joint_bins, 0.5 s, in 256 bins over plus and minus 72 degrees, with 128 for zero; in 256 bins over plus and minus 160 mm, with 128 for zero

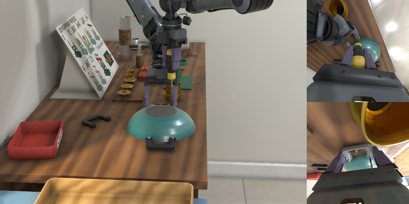R joints 12 31 -119 77 30 -22 38, 70 -100 23, 26 43 -87, -86 51 0, 85. L joints -4 9 -92 95 52 -84 52, 55 -57 174, 0 1 -100, -21 98 1, 30. Torso joints 739. Base. Camera 904 1323 643, -46 -82 -35, -87 49 -1

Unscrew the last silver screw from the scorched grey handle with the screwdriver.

128 128 128 128 128 128 128 203 109 115 146 120 166 144 176 1 128 128 128 128
